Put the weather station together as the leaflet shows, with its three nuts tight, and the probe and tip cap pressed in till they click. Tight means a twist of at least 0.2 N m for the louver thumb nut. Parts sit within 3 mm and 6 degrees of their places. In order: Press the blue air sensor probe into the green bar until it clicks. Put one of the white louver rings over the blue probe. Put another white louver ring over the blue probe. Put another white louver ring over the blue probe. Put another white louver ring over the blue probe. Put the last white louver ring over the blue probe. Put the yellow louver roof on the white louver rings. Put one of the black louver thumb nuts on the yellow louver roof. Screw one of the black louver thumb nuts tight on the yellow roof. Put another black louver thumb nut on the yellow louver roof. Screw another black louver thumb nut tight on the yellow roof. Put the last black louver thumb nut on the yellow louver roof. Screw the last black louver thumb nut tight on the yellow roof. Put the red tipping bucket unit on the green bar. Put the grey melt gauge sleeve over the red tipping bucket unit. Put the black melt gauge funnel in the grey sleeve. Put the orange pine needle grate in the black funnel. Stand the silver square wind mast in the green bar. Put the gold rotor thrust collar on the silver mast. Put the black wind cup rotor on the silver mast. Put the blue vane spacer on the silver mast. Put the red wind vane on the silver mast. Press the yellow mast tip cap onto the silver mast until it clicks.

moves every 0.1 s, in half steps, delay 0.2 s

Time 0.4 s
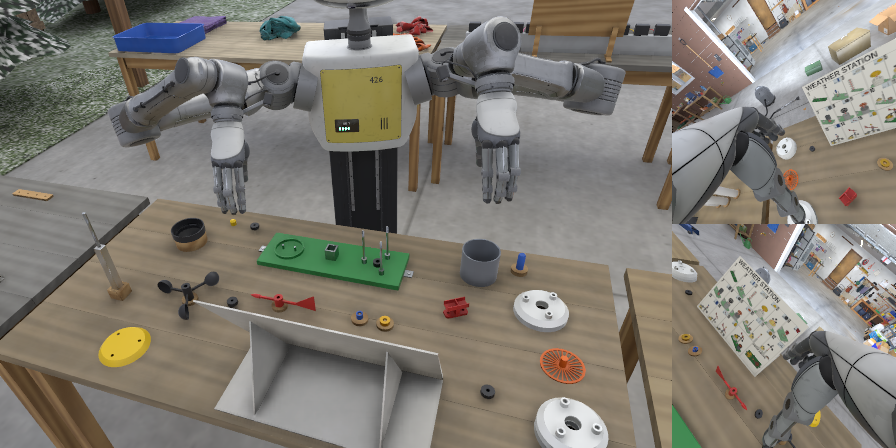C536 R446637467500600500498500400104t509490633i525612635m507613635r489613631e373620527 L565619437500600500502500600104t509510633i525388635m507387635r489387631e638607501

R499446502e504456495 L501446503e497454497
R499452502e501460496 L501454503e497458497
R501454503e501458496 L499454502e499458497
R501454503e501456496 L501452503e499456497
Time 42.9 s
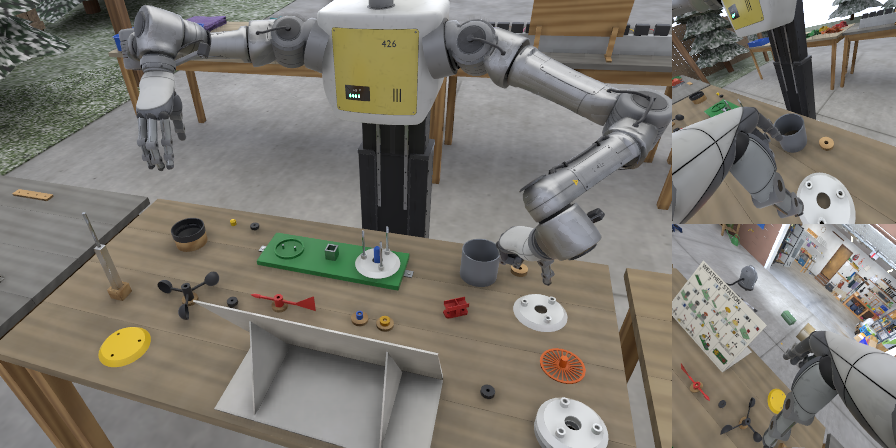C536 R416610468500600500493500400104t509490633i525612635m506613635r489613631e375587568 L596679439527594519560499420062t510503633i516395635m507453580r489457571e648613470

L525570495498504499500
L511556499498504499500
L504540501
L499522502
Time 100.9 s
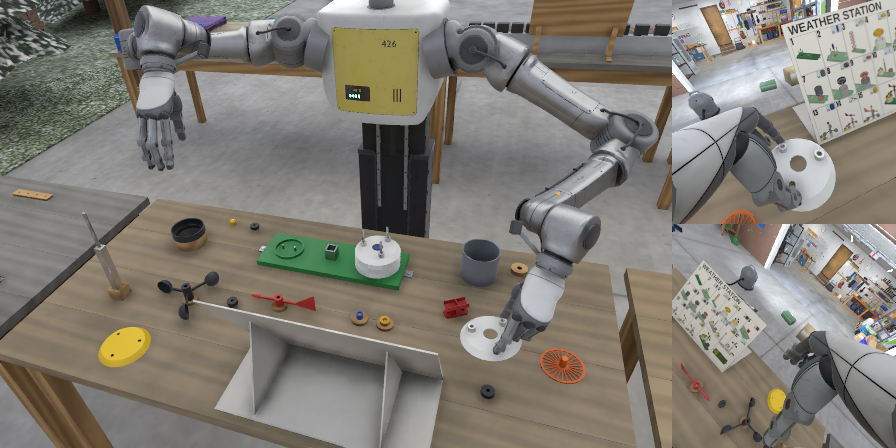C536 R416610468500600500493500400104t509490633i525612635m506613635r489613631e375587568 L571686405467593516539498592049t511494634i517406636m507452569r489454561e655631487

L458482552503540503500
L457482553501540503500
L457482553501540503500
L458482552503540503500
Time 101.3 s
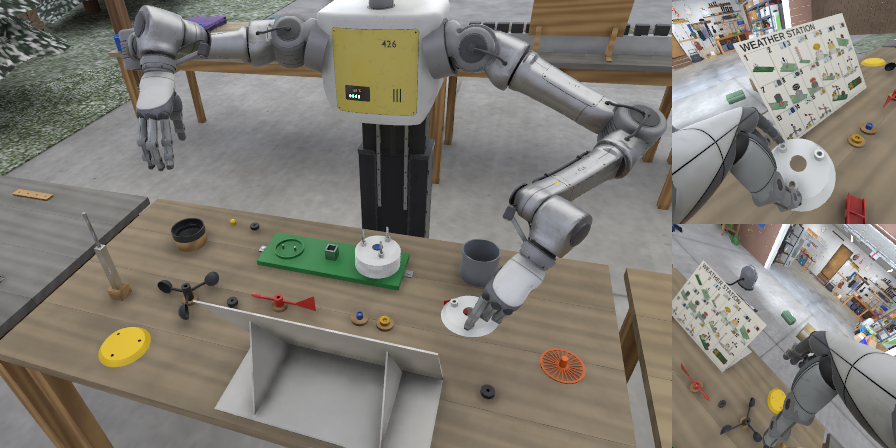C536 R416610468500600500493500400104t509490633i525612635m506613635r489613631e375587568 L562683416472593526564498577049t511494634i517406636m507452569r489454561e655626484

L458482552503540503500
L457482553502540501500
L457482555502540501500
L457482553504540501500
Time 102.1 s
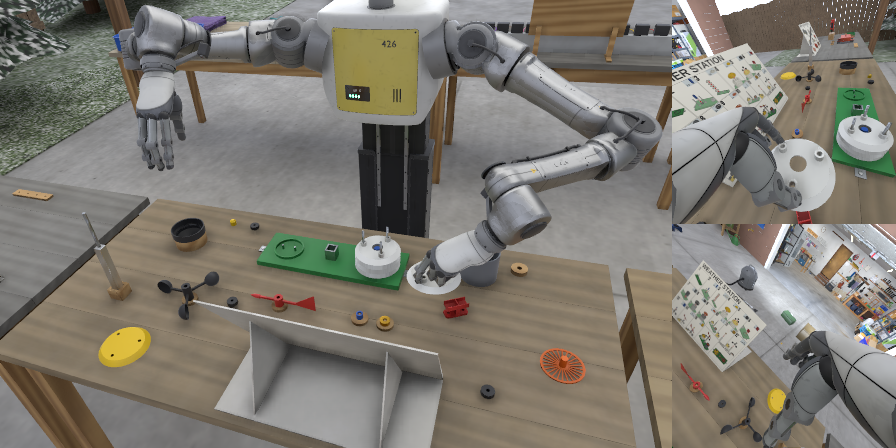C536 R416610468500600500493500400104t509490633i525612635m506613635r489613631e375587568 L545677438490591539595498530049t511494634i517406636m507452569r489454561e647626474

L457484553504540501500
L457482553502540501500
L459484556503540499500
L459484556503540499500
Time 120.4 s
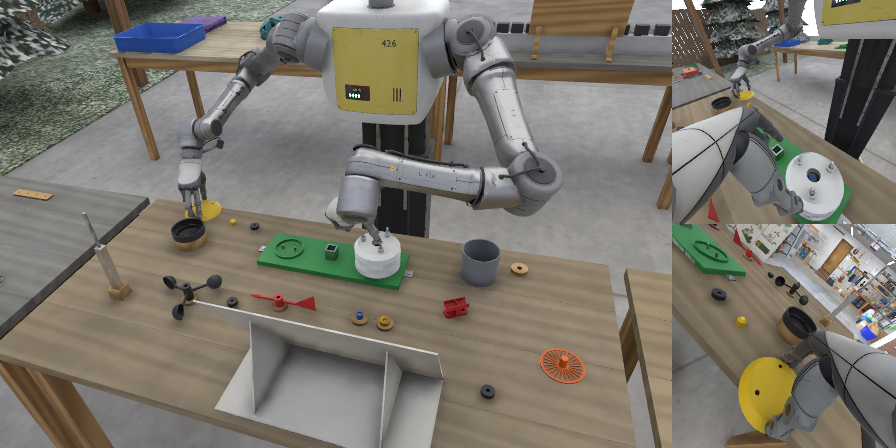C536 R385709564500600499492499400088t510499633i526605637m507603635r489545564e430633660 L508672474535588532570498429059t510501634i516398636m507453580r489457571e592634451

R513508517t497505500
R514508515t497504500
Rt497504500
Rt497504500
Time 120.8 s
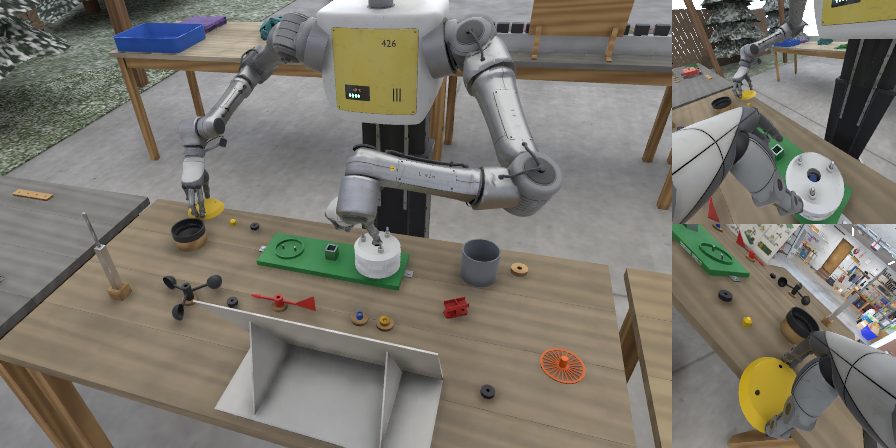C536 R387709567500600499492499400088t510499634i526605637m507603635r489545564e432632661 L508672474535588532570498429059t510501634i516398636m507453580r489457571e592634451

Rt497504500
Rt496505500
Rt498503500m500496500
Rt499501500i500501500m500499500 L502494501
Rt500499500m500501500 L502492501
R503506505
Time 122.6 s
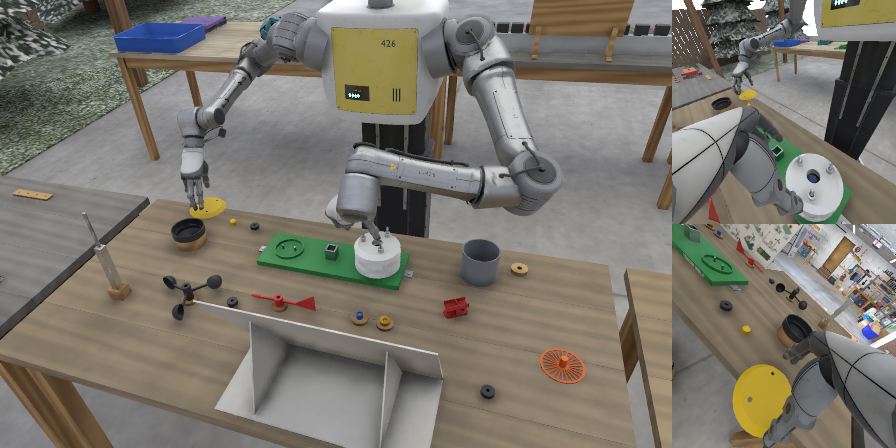C536 R388700568500600500492500400104t509490633i525612635m507613635r489543570e432625664 L508671474535588532570498429059t510501634i516398636m507453580r489457571e592634451

L502498501
R502498501
hold
B499499499
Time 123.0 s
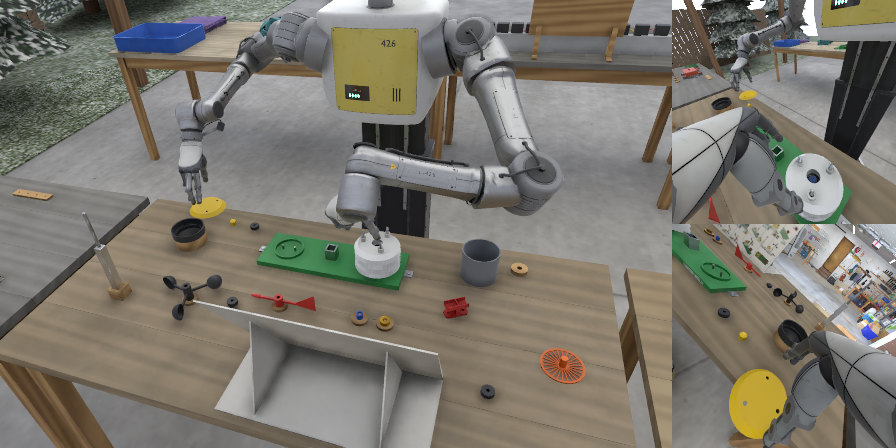C536 R388696568501600500492500400104t509490633i525612635m507613635r489543571e431623665 L508671474535588532570498429059t510501634i516398636m507453580r489457571e592634451

B495495496
B488488490
B479479484
B471471478
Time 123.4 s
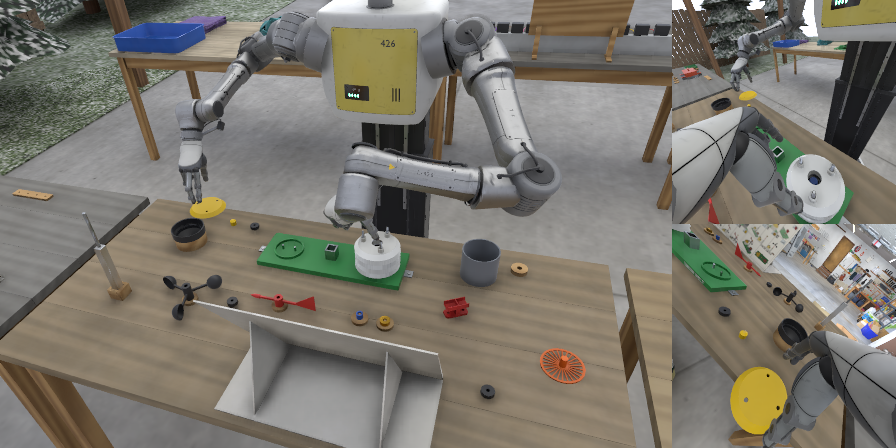C536 R387696570500600501491501400104t509490633i525612635m507613635r489543571e431623666 L507671476535588532569499428059t510501634i516398636m507453580r489457571e591634452

B464465474
B458460469
B454456466
B452455464
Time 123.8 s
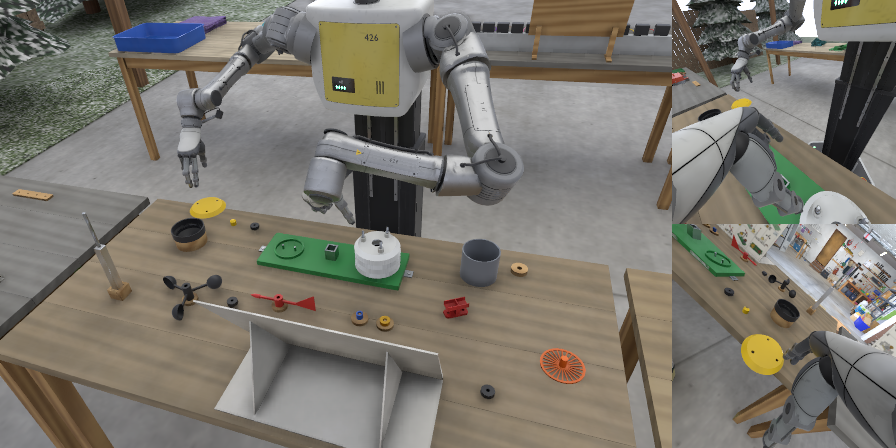C536 R379696597501600500485500401104t509490633i525612635m507613635r489543571e431623687 L492671495537588529564498424059t510501634i516398636m507453580r489457571e577634463

B451454464
B452455465
B455458467
B460462470
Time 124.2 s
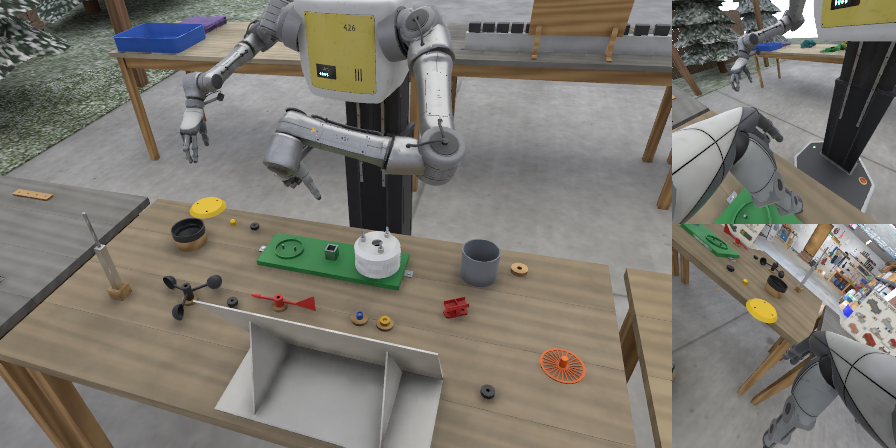C536 R371696639501600500474500403104t509490633i525612635m507613635r489543571e432623722 L473671526540588525556498417059t510501634i516398636m507453580r489457571e554634484

B466467475
B474474480
B482482486
B490491493
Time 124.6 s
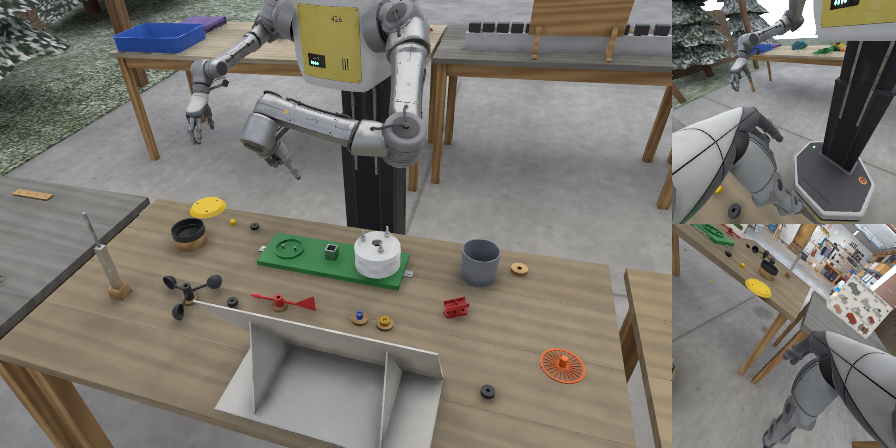C536 R368696672501600500467500406104t509490633i525612635m507613635r489543571e435623752 L460670551542588521549498413059t510501634i516398636m507453580r489457571e537634505

hold
hold
hold
hold
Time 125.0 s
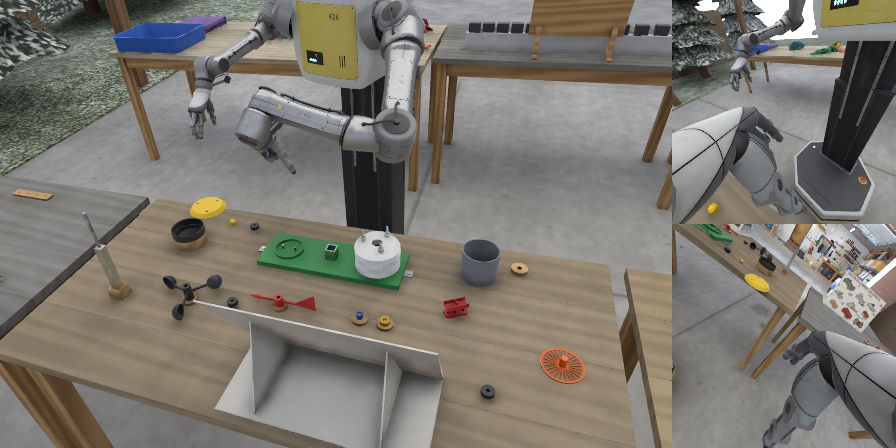C536 R368696680501600500465500406104t509490633i525612635m507613635r489543571e437623761 L458671557542588521547498412059t510501634i516398636m507453580r489457571e532634511

hold
hold
hold
hold
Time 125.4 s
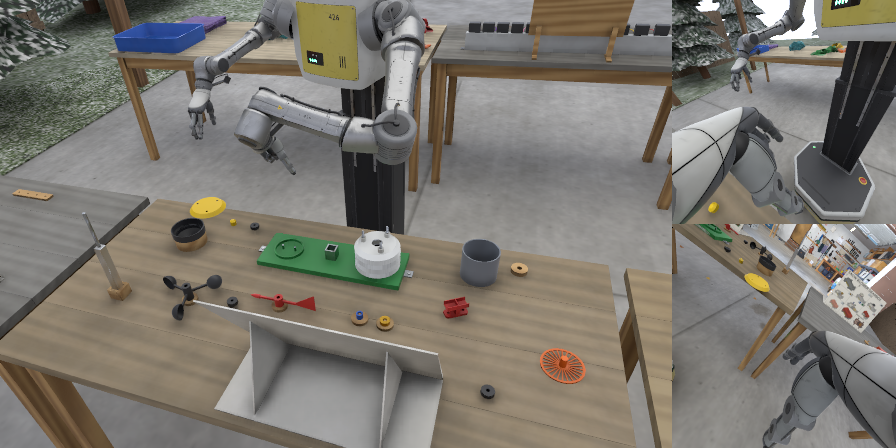C536 R368696680501600500465500406104t509490633i525612635m507613635r489543571e437623761 L458671557542588521547498412059t510501634i516398636m507453580r489457571e532634511

hold
hold
R502498494501496504500t501506501i500499500m500498500
R500498487501490509500t501509501i500495500m500494500
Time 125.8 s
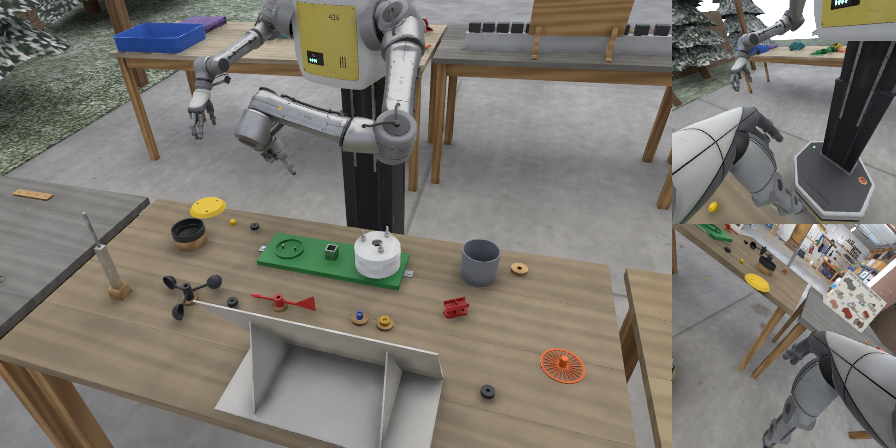C536 R368696679501600500465500406104t509490633i525612635m507613635r489543571e437623761 L458671556542588521547498412059t510501634i516398636m507453580r489457571e532634511

R499498477502482513500t502511501i500492500m500491500
R500498468503476516500t502510500i500491500m500490500
R498498461504472520500t502510500i500491500m500490500
R497498457505470523500t502510500i500490500m500490500
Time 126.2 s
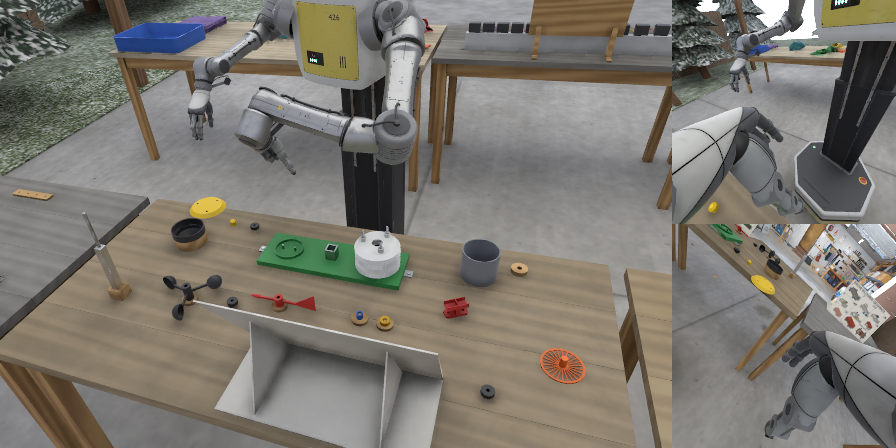C536 R367696676494600501474499403088t510501634i525604635m507605635r489543571e435624760 L458671557542588521547498412059t510501634i516398636m507453580r489457571e532634511

R497496457505470525500t502511500i500489500m500489500
R499496458505470525500t502511500i500489500m500489500
R498498460505470525500t502511500i500490500m500489500
R496498459505470525500t501509500i500490500m500489500
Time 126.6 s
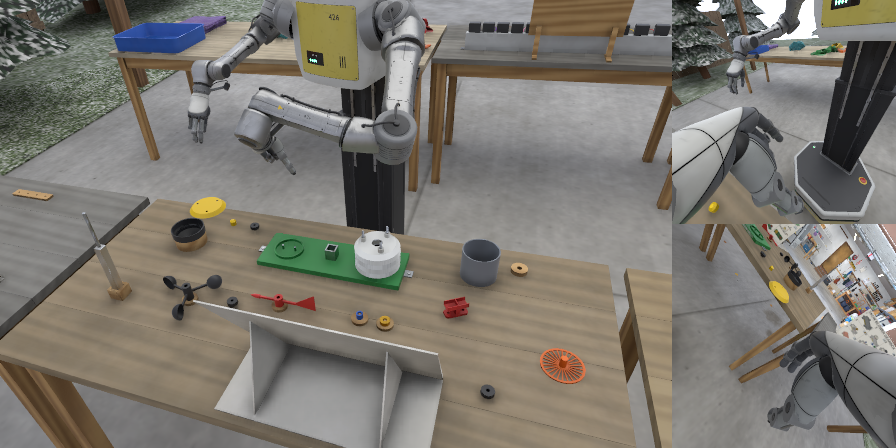C536 R365696667477597502495501400061t513514634i525591635m507591635r489543571e430626758 L458671557542588521547498412059t510501634i516398636m507453580r489457571e532634511

R496498459505470525500t501508500i500489500m500489500
R496498459505470525500t499500500i500499500m500499500
R498500460505470525500t500504499i500498499m500498499r500500497
R498500460505470525500t500499500i500497500m500497500r500500501
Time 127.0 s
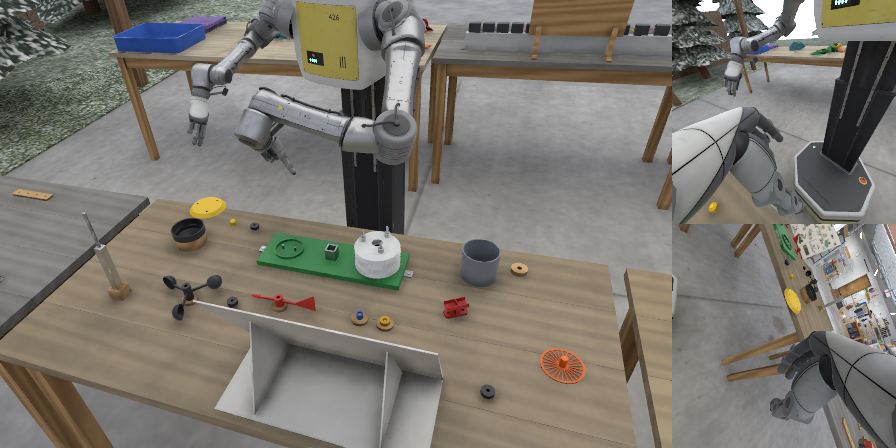C536 R363695658460592499517506402036t514525634i525578635m507577635r489543571e424629755 L458671557542588521547498412059t510501634i516398636m507453580r489457571e532634511

R499498458505472525500t500498500i501500500m500500501r500500501
R501500458505472525500t500503500i500499500m500499500r500500501e481522481
R503500459504470527500t500500501i500499500m500499500e481522481
R503500459504470527500t500499500i500501500m500499499e479518481
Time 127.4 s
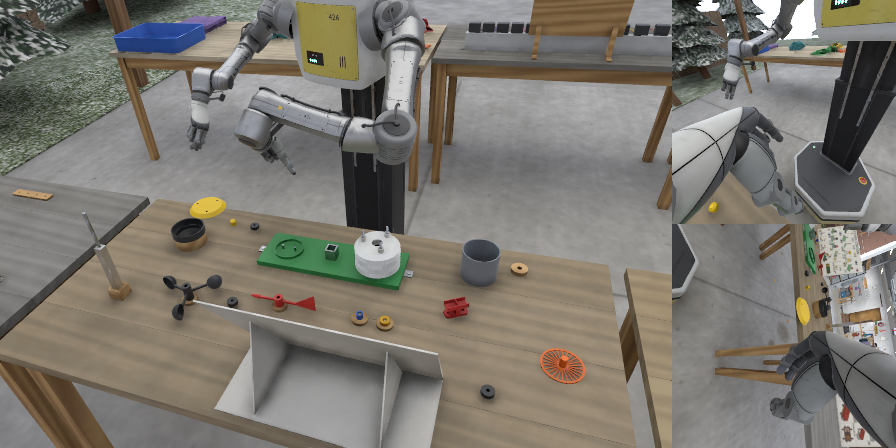C536 R362695649445583492536515408037t514524634i526578635m507577636r489543571e419632751 L458671557542588521547498412059t510501634i516398636m507453580r489457571e532634511

R505500459504472527500t500503500i500498500m500497500r500500499
R509500461505472525500t500502500i500499500m500499500r500500501
R511500459505472525500t500502500i500499500r500500501
R511498459506472527500t500505499i500498500m500498499r500500498
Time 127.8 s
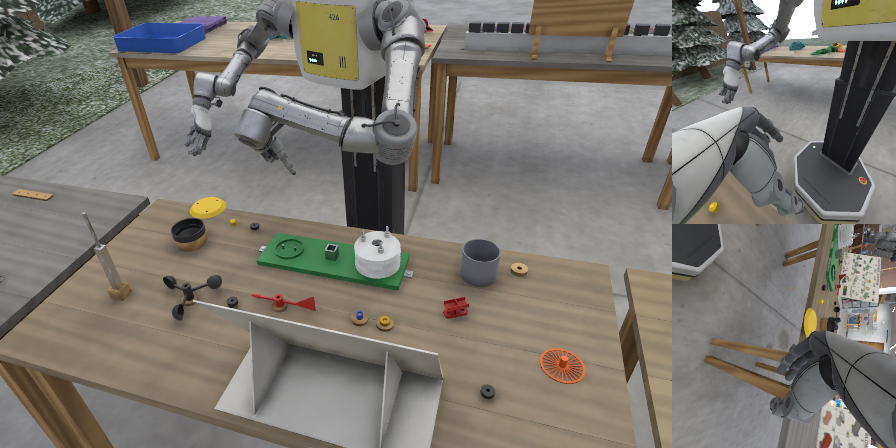C536 R362695640433572482550526418033t515526634i526576635m507575635r489543570e415636747 L458671557542588521547498412059t510501634i516398636m507453580r489457571e532634511

R514500463506472527500t500499500i500499500m500501500r500501500
R517500461506472527500m500501500r500500501
R519500462504472527500
R521500463505472525500t500499500
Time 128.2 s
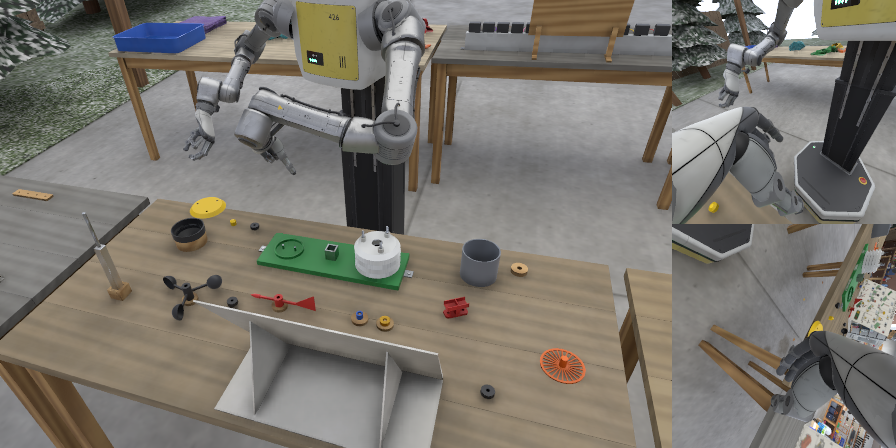C536 R364695631425559470560540431030t515528634i525575635m507574635r489544570e412640743 L458671557542588521547498412059t510501634i516398636m507453580r489457571e532634511

R522500465506472527500
R524500466506472527500e492520480
R526500466506472527500
R527500469506472527500
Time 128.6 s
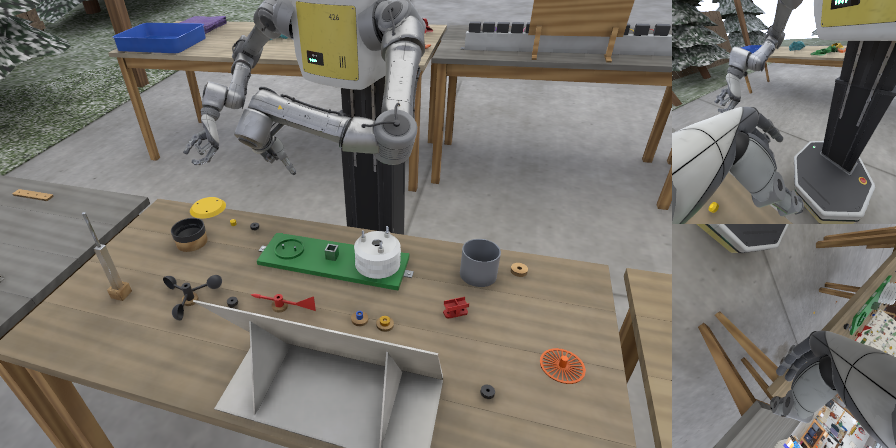C536 R367695622422545456563555445032t515526634i525575635m507575635r489543572e409643739 L458671557542588521547498412059t510501634i516398636m507453580r489457571e532634511

R529500469506474527500
R529502469506474527500
R531500470505474529500
R530500472505474529500
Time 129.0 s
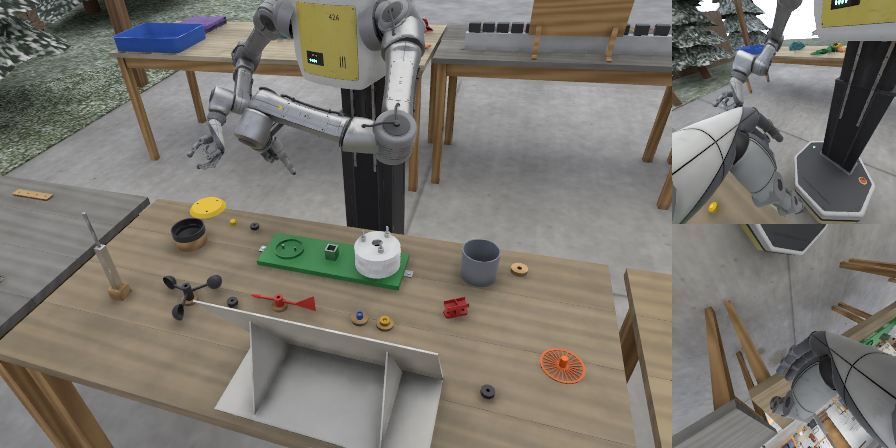C536 R373695615424532443559570460032t515526634i525575635m507575635r489543572e408647736 L458671557542588521547498412059t510501634i516398636m507453580r489457571e532634511

R532500473506474527500
R532502473506474527500
R530502472507474530500
R530502472507474530500e492514480
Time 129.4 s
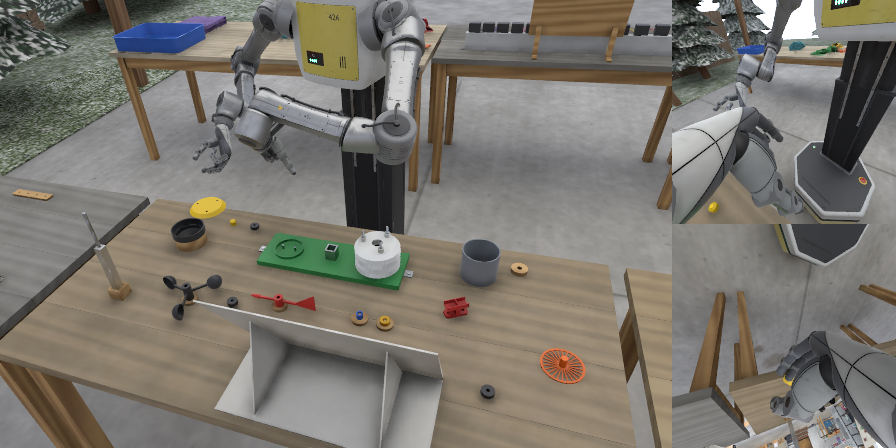C536 R379695608431520430550583474032t515526634i525575635m507575635r489543572e407650732 L458671557542588521547498412059t510501634i516398636m507453580r489457571e532634511

R530504472505474529500e492514480
R530504472505474529500e490514478
R528506471507474530500e487514477
R526508471507476530500
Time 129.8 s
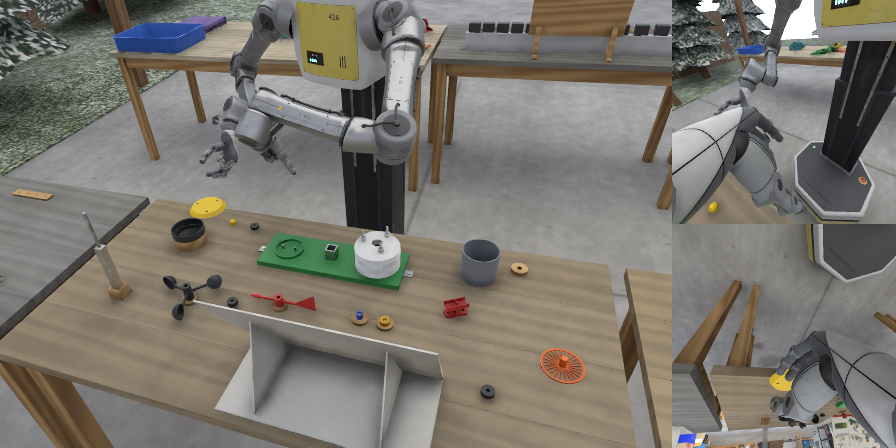C536 R385696601442509419534593486032t515526634i525575635m507575635r489543572e406653728 L458671557542588521547498412059t510501634i516398636m507453580r489457571e532634511

R526512471508476528500
R525514474506476527500
R518516478505478525500
R511520485506482521500
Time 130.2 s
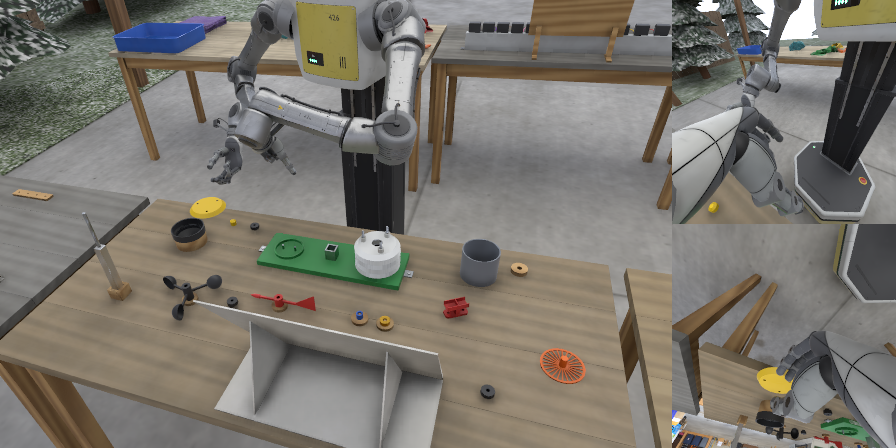C536 R391698595456503410515599496032t515526634i525575635m507575635r489543572e403656723 L458671556542588521547498412059t510501634i516398636m507453580r489457571e532634511

R506522489503488516500
R502526492503492509500
R499536491501496504500
R497544489
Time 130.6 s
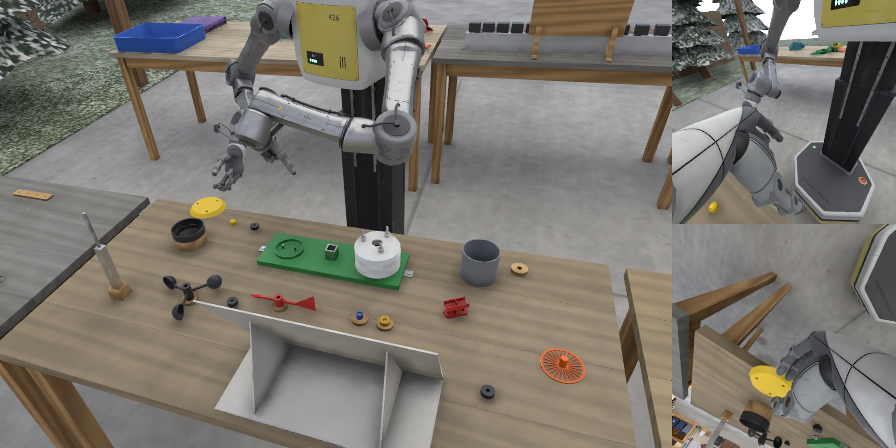C536 R393703591466500406501600500032t515526634i525575635m507575635r489543572e402658720 L458671556542588521547498412059t510501634i516398636m507453580r489457571e532634511

R499540491
R500526494
R501514498
R502504501
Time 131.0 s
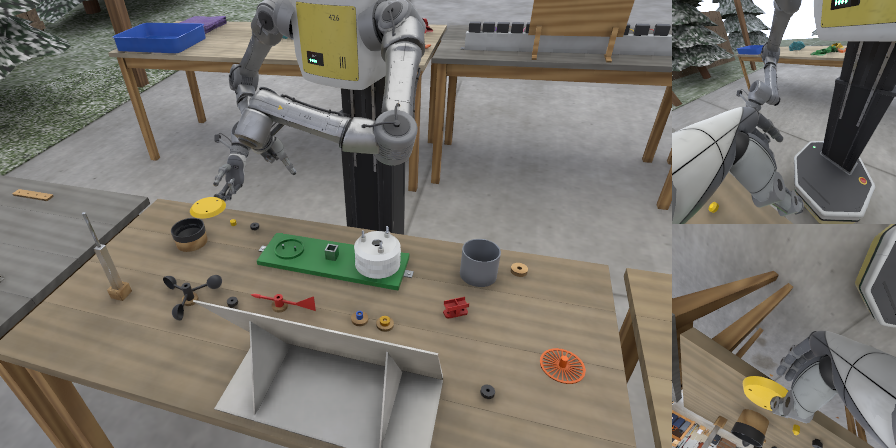C536 R393711589467500405500600500032t515526634i525575635m507575635r489543572e405662717 L458671556542588521547498412059t510501634i516398636m507453580r489457571e532634511

hold
hold
R507496485
R511496472502500501500
R505496466
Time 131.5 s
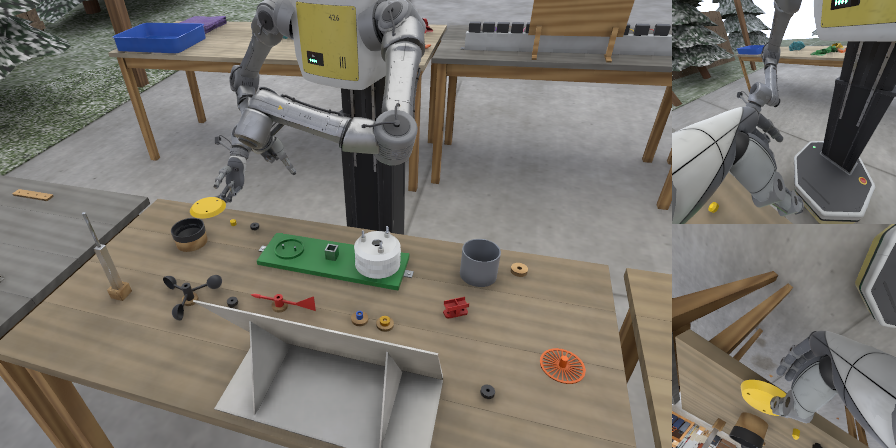C536 R393712589467500405500600500032t515526634i525575635m507575635r489543572e406663717 L458671557542588521547498412059t510501634i516398636m507453580r489457571e532634511

R496498467e492514466
R493498475e494512473
R497498482e494506481
hold
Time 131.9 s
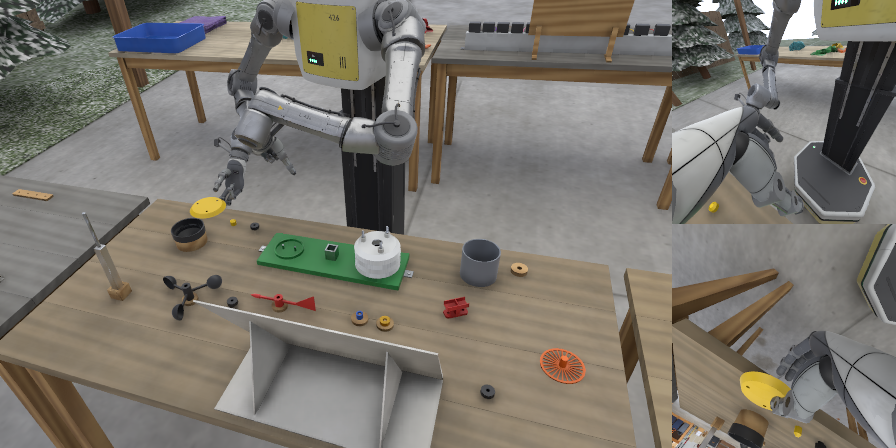C536 R393712582467501406500600501032t515526634i525575635m507575635r489543572e404666711 L458671556542588521547498412059t510501634i516398636m507453580r489457571e532634511

R501498498
hold
Rt500503500i500497500m500497500
Rt501504500i500496500m500496500
Ri500496500m500496500
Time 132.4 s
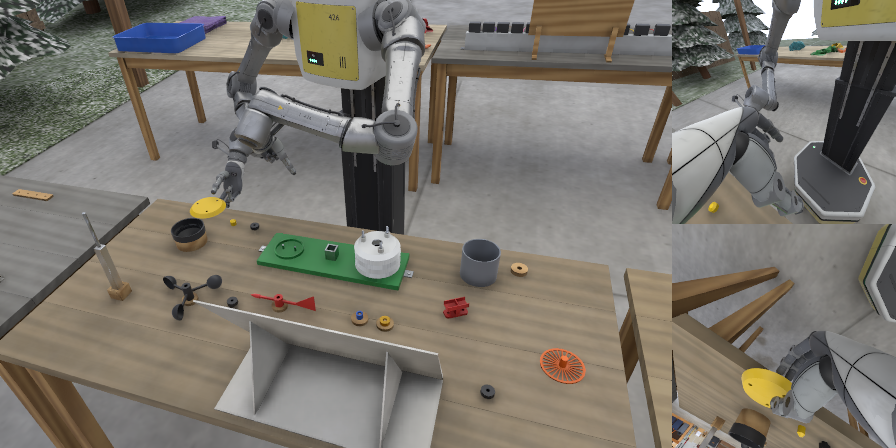C536 R392712580467501406500600501032t515526634i525575635m507575635r489543572e403666708 L458671557542588521547498412059t510501634i516398636m507453580r489457571e532634511

Rt501503500i500496500m500496500
Rt500503500i500496500m500496500
Rt500503500i500496500m500496500
Rt500503500i500496500m500496500
